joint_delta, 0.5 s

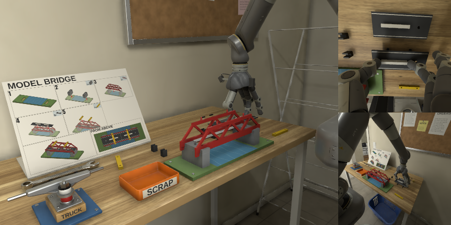R joints 0 29 -18 110 -1 50 56, 552 -128 63, 0 0 -100, -6 -100 0, 65, tips 0 -46 176, 30 98 175, 0 42 178, -30 99 174. Torso joints 792. Camera -58 759 370, 73 -62 -27, -66 -75 -4

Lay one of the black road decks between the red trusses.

R417413481482377705541485t500508499i500496502m500489499r500496502
